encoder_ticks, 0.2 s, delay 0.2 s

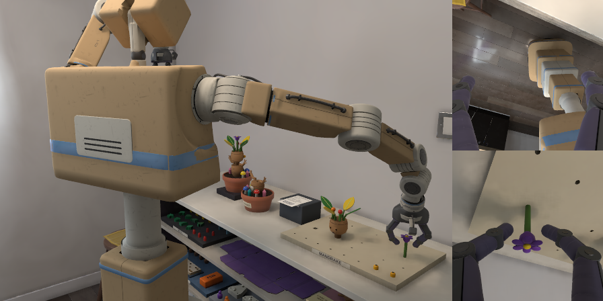R joints 68 65 -102 46 -35 22 -14, 432 -636 69, 40 6 -91, -14 99 0, 34, tips 0 -26 146, 0 25 147. L joints 151 4 -145 70 -83 70 -143, 403 244 505, 0 0 -100, 0 -100 0, 126, tips 0 75 146, 0 -74 147. Torso joints 589. Base. Camera -736 -706 565, 84 50 -20, 51 -86 -1
2819,2784,889,2567,1650,2300,1885,34,0,-26,146,0,25,147,3771,2099,398,2845,1100,2849,421,126,0,75,146,0,-74,147,589,0,0,2048

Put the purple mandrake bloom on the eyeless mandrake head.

2816,2779,889,2557,1652,2305,1885,20,0,-19,146,0,17,147,3771,2099,398,2845,1100,2849,421,126,0,75,146,0,-74,147,589,0,0,2048
